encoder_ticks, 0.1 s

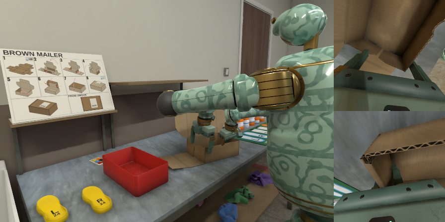R joints 71 25 -85 100 85 -111 -63, 490 -106 22, 23 -13 -96, 12 99 -11, 18. L joints 89 31 -96 107 97 -95 20, 483 109 78, 17 0 -98, -98 -6 -17, 110. Torso joints 285. Base. Camera -213 759 422, 83 -54 -17, -55 -84 -2
2861,2334,1081,3184,3017,783,1327,18,3059,2404,958,3261,3152,962,2280,110,285,0,0,2048

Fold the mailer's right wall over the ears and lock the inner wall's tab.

2846,2362,1097,3222,2959,838,1321,18,3055,2401,956,3249,3170,962,2270,110,284,0,0,2048
